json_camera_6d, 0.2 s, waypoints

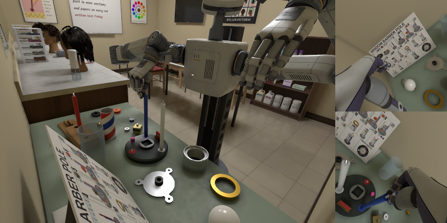R -103 -65 694, -4 91 41, -67 28 -69, 0, tips 10 44 123, 17 52 124, 7 45 62, -10 43 56, -22 42 51. L 202 -73 373, -5 90 43, 80 -23 56, 96, tips 15 12 123, 21 -106 124, 4 -106 125, -13 -107 122, -28 -104 102. Base. Camera 470, 5 -90 -44
{"right": {"position": [-0.103, -0.065, 0.694], "rotation": [0.745, 0.301, -0.595, -0.665, 0.276, -0.694], "gripper": 0.000, "thumb": [0.010, 0.044, 0.123], "index": [0.017, 0.052, 0.124], "middle": [0.007, 0.045, 0.062], "ring": [-0.010, 0.043, 0.056], "little": [-0.022, 0.042, 0.051]}, "left": {"position": [0.202, -0.073, 0.373], "rotation": [-0.603, -0.373, 0.705, 0.796, -0.228, 0.560], "gripper": 0.096, "thumb": [0.015, 0.012, 0.123], "index": [0.021, -0.106, 0.124], "middle": [0.004, -0.106, 0.125], "ring": [-0.013, -0.107, 0.122], "little": [-0.028, -0.104, 0.102]}, "base": [0.000, 0.000, 0.000]}

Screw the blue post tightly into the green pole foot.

{"right": {"position": [-0.103, -0.065, 0.694], "rotation": [0.709, 0.316, -0.630, -0.703, 0.258, -0.662], "gripper": 0.000, "thumb": [0.016, 0.054, 0.120], "index": [0.018, 0.043, 0.121], "middle": [0.007, 0.045, 0.063], "ring": [-0.010, 0.043, 0.056], "little": [-0.021, 0.041, 0.051]}, "left": {"position": [0.202, -0.073, 0.372], "rotation": [-0.603, -0.374, 0.705, 0.796, -0.228, 0.560], "gripper": 0.096, "thumb": [0.015, 0.012, 0.123], "index": [0.021, -0.106, 0.124], "middle": [0.004, -0.106, 0.125], "ring": [-0.013, -0.107, 0.122], "little": [-0.028, -0.104, 0.102]}, "base": [0.000, 0.000, 0.000]}
